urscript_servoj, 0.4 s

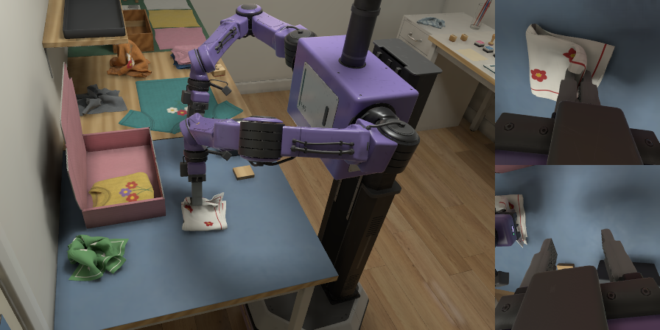R joints 79 81 96 133 -71 -79 74, 412 -221 138, 20 29 -94, 4 -96 -29, 61. L joints 98 -7 58 80 -53 -99 103, 448 -11 33, 8 40 -91, -17 -90 -41, 8. Torso joints 727. Base. Camera 631 825 896, -28 -71 -64, -95 31 7
servoj([1.3755, 1.4156, 1.6706, 2.3287, -1.2425, -1.3762, 1.2877]) # right
rq_move(90) # right
servoj([1.7065, -0.1136, 1.0128, 1.3986, -0.9200, -1.7308, 1.7944]) # left
rq_move(233) # left
set_torso([0.727])
set_base([0.000, 0.000, 0.0000])

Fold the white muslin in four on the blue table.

servoj([1.7015, -0.0540, 1.0547, 1.4438, -0.9667, -1.6404, 1.7510]) # left
rq_move(152) # left
set_base([0.000, 0.000, 0.0001])
